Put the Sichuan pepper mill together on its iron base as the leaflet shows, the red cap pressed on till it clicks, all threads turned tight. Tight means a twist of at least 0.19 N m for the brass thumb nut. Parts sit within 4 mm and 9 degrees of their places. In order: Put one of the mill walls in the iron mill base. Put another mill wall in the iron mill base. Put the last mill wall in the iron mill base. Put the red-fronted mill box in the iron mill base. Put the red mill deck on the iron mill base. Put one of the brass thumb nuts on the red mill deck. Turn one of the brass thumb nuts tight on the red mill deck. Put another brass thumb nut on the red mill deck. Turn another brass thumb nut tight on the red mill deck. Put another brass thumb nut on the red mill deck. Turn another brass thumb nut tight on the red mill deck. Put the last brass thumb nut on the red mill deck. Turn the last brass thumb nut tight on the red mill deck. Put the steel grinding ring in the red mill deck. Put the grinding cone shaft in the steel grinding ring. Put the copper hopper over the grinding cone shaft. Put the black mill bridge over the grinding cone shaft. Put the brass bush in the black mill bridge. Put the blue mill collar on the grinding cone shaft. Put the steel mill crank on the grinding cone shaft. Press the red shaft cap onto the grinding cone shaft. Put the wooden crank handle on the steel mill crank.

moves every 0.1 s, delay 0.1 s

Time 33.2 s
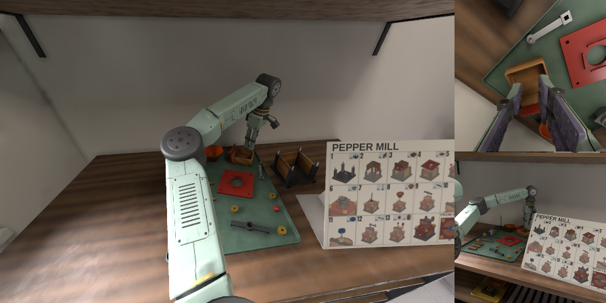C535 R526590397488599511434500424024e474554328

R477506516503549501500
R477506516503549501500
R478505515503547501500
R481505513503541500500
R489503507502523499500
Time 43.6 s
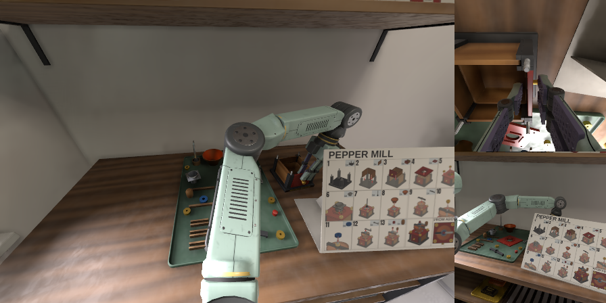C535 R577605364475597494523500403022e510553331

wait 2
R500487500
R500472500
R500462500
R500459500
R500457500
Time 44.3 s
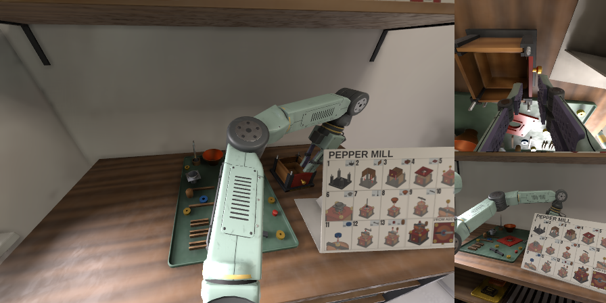C535 R577593364475597494523500403022e511548329

R499457500500500500540e509477486
R491470499501502499540e496479490
R481489500501504498540e477488496
R468509501500506496540
R457522501500508495540
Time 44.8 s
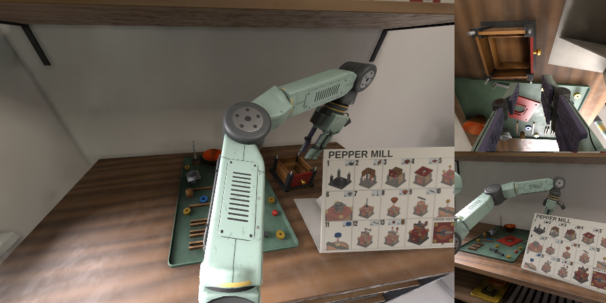C535 R572578364478597496519501402037e510539325

R450527500500509495538
R446529500500510495500
R445531500500511494500
R446530500500511494500
R445530500499510494500
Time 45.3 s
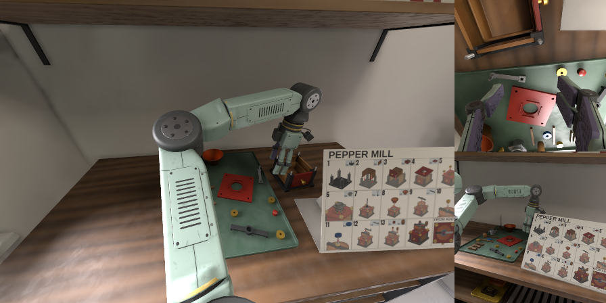C535 R544594364487599501501501400080e475543323

R445530500498510494500
R447529501499510494500
R453526500499509495500
R464520500499507497500
R475514500499505498500
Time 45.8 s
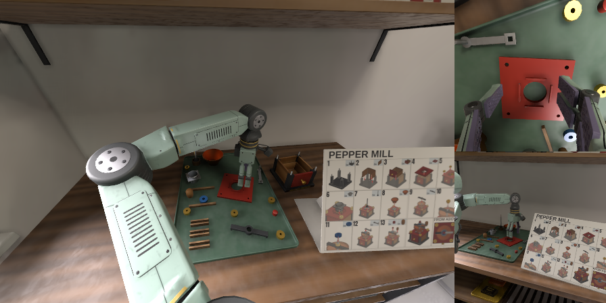C535 R516609364498600501482500402080e446556312

R487507500
hold
R500500500
hold
R500501500
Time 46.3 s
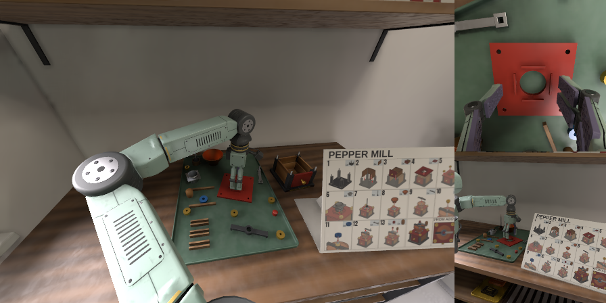C535 R511612364500600500479500402080e440559308

R499507498
R498513496
R498515497
R499512499
R501506500
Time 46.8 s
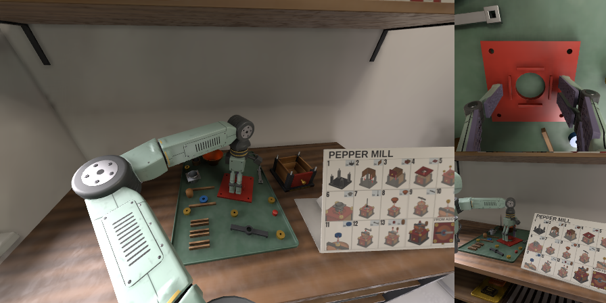C535 R511617363500600500479500402080e439561308

hold
R500500500
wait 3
R500500500500500500476
hold
hold
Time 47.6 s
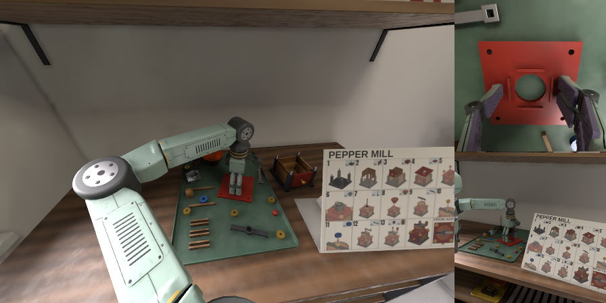C535 R511618363500600500479500402077e439562308

hold
hold
hold
hold
hold
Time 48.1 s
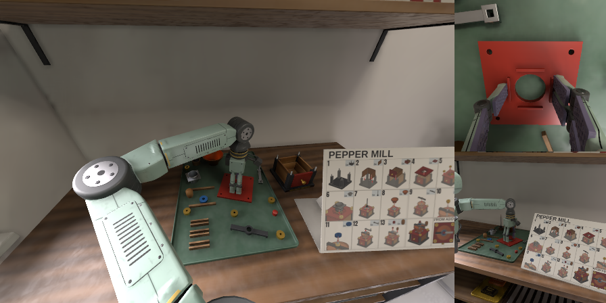C535 R511618363500600500479500402065e439562308

hold
hold
R500494500
R501487501
R508476503500497500500
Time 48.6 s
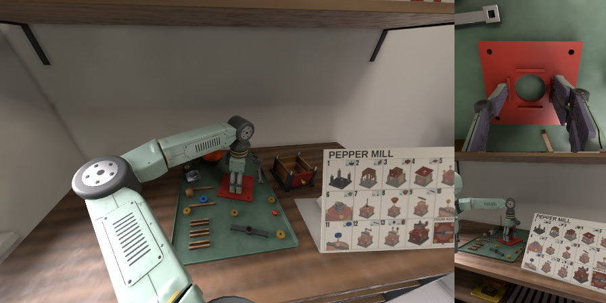C535 R511616363500600500479500402065e439561308

R517468506500494500500
R527463510500492500500
R536461513500491500500
R540463514500491500500
R542468515501491500500
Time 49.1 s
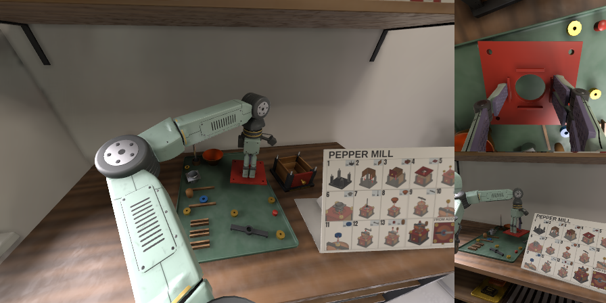C535 R524598368500600500492500400065e450552314

R544480517501491500500
R547492518501491500500
R553498520501490500500
R554500520501490500500
R554500520501490500500
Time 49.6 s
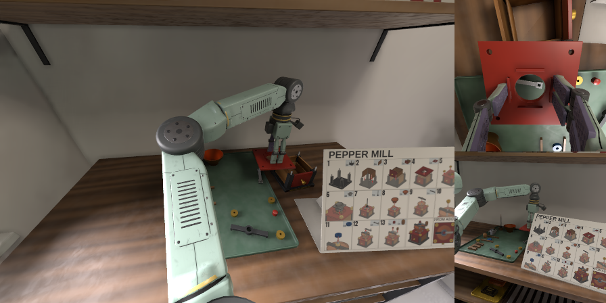C535 R550590377499600499510499401065e475547325

R549501519501491500500
R538502514501494500500
R527503510501496499500
R514503506501497499500
hold
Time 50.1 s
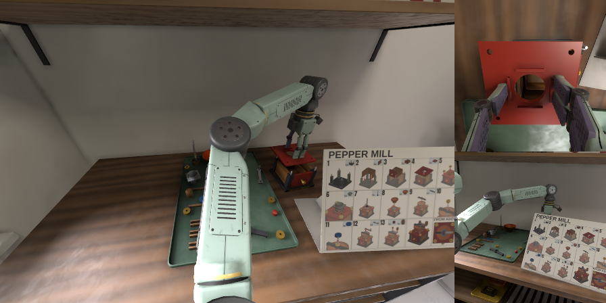C535 R571591385499600499523500403065e502549330

hold
hold
hold
R500500498
R501499496
R501499495
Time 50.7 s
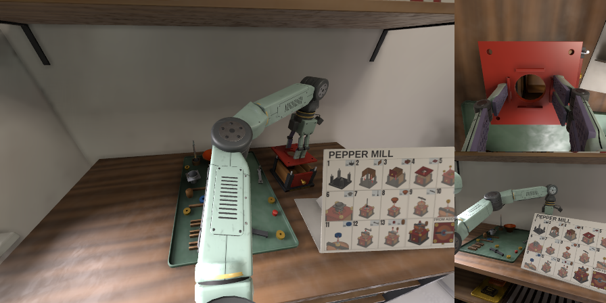C535 R571591385499600500524500403065e502549330

R501500495
R501500495
R501499495
R501499495
R501500495
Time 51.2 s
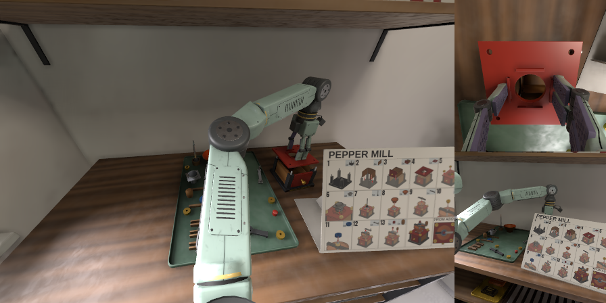C535 R572591382499600500524500403065e501549330

R501500495
R501500495
R501500495
R501499495
R501499495
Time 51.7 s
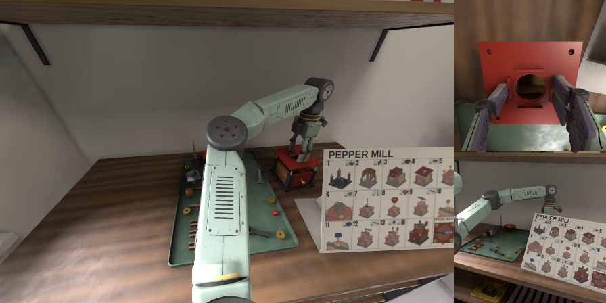C535 R573591379499600500524500403065e500548330

R501500495
R501501497
R501502498
R500504499
R500505500
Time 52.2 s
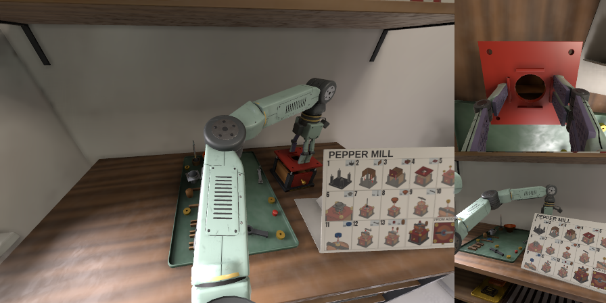C535 R573591377500600500524500403065e499548330

R500505500
R500504500
R500504500
R500504500
R500505500
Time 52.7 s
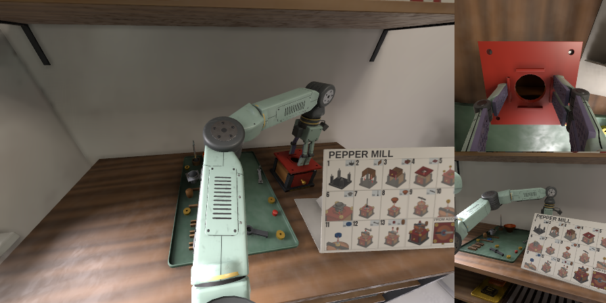C535 R573594377500600500524500403065e498549330

R500505500
R500504500
R500504500
R500504500
R500504500
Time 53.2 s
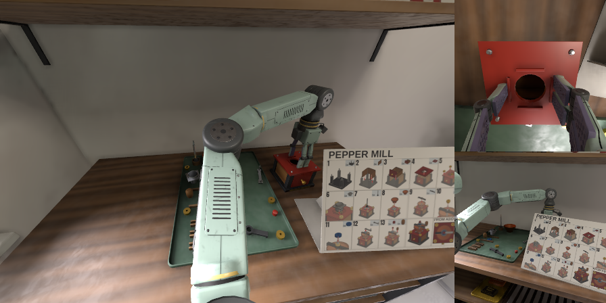C535 R573597377499600500524500403065e498550330

R500503500
hold
hold
R500500500500500500511
hold
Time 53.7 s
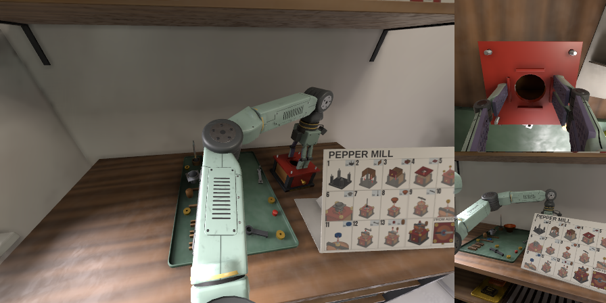C535 R573598377499600500523500403065e497551331

hold
hold
hold
hold
R500491500
R498482499500499500464
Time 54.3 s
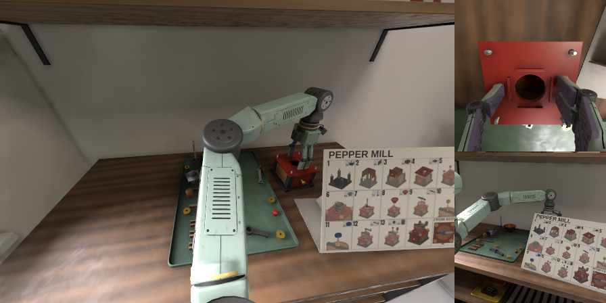C535 R573598377499600500524500403076e497550331

R490480492500494500500
R478485485500487500500
R463494475500481500500e455490489
R452501466500476500500e441498487
R446507461499473500500e436501482
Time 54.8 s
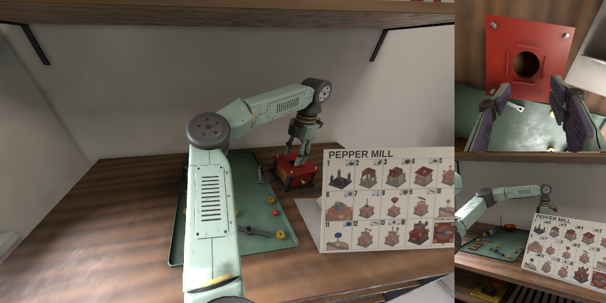C535 R564590371500600501540501408053e487545327

R446510461499473500500e438509481
R446516462499472500500e440512477
R447523463499472500500e443509470
R448526463498472500500
R448527463498472500500
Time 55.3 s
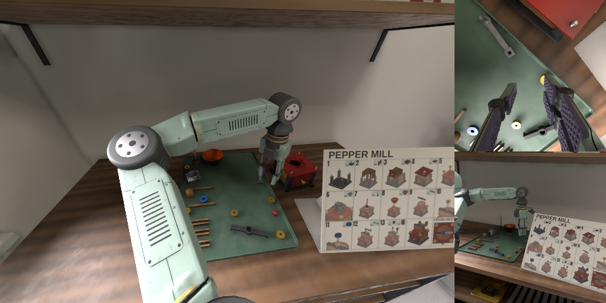C535 R535598351500600501580501440040e453548314

R449526464499473500500
R453525466499475500500
R463520473499479500500
R474514482499486500500
R486507490499493500500
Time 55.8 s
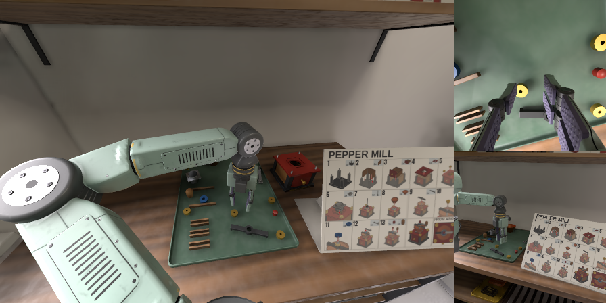C535 R510611333500600501598500482040e430551291

hold
hold
hold
R500508501
R499515502
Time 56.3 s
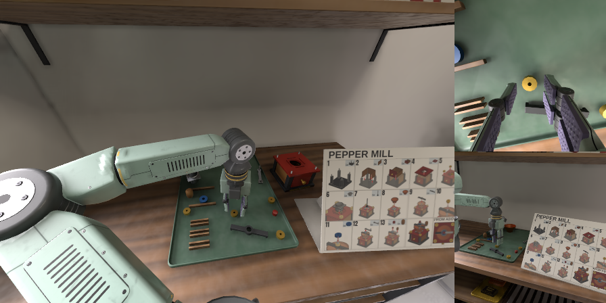C535 R507612330500600500599500488040e427551287

R500515501
R500511501
R500506500
hold
hold
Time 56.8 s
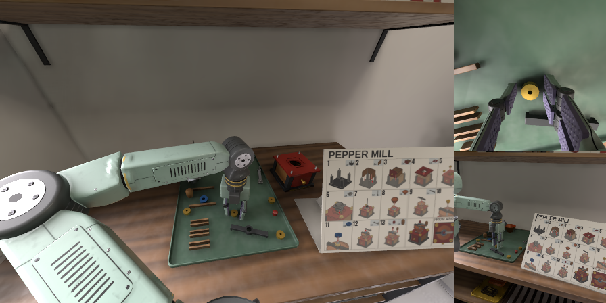C535 R507619331500600500599500488040e427554288

hold
R500500500500499500478
hold
hold
hold
hold
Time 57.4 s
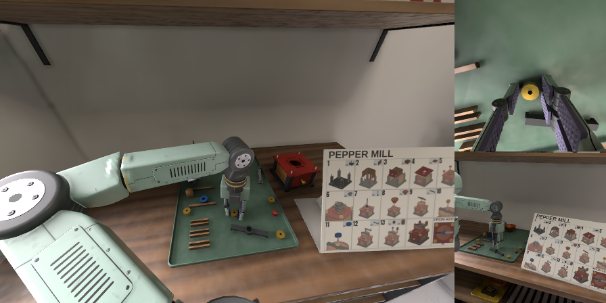C535 R507619331500600500599500489030e427554288

hold
hold
hold
hold
hold
R500494500
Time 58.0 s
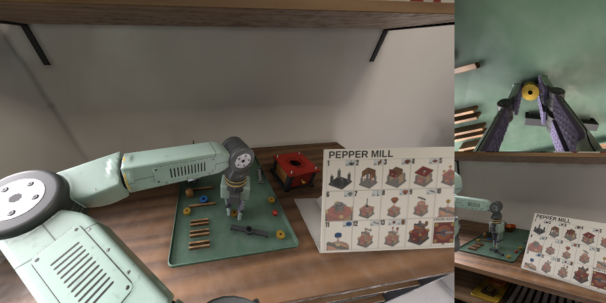C535 R507619331500600500599500489023e427554288

R501488501500499500500e503498502
R509481507500492500500e506502512
R519476515500483500500e516498524
R531476525500476501500e528491535
R541478533500471500500e537491543
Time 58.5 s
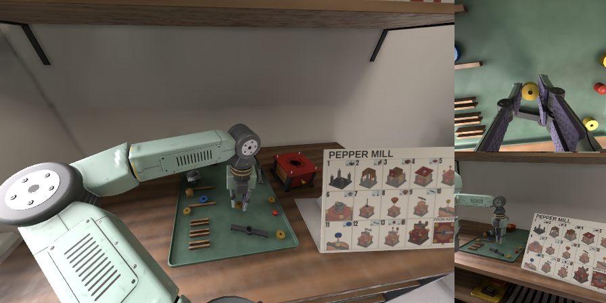C535 R512610335500600500600500506023e430553293

R545479536500469500500e542494544
R546478537501468500500e545496541
R545479536501468500500e546490532
R546480536501468500500e549492530
R547484538501468500500e552499530
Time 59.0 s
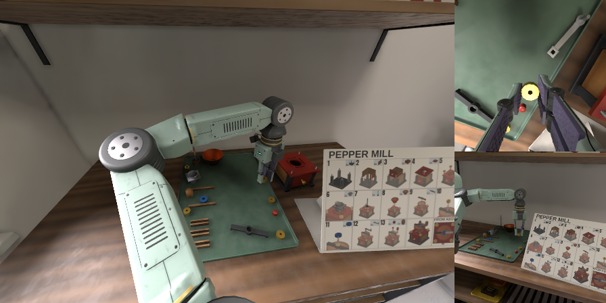C535 R537598355500600499579501561023e453549315

R547491538502469500500e552499524
R549494539502468499500
R548495539502468499500
R548496539501468500500
R548497540501468500500
